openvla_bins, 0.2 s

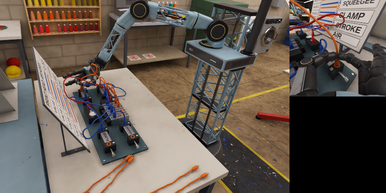R -397 -75 1265, -30 63 -72, -95 -23 20, 0, tips 0 -14 159, 30 108 169, 0 9 161, -30 109 169. Base. Camera 746, 8 -84 -54

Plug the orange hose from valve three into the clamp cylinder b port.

128 129 128 128 128 128 0 128 129 127 128 127 129 128 127 128 128 128 128 128 128 128
